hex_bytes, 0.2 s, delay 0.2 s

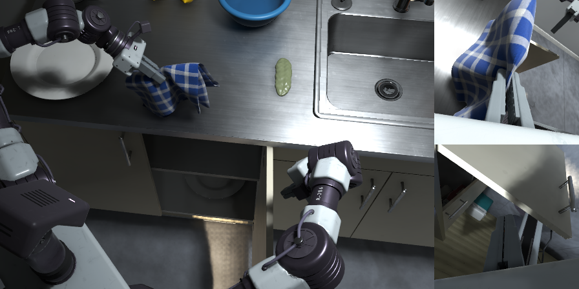R 160 1161 527, -46 87 15, 58 43 -69, 0. L -138 1047 795, 73 63 -25, -7 -29 -95, 6. Camera 2112, 0 87 50, 100 0 0

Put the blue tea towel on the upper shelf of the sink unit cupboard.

88497D8918D97D87B6FFD6F09949256CF9247ABEF7
